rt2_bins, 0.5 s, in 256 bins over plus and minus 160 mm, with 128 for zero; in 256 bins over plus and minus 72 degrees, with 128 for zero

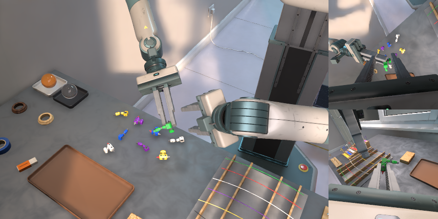R 472 -295 909, 72 57 -39, 49 -82 -30, 15. L 474 -232 956, -42 -61 -68, 38 56 -74, 50. Camera 1048 -44 1583, -65 -30 -70, -42 91 0

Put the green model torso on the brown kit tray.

0 172 79 109 101 135 118 255 100 146 125 128 128 128 156
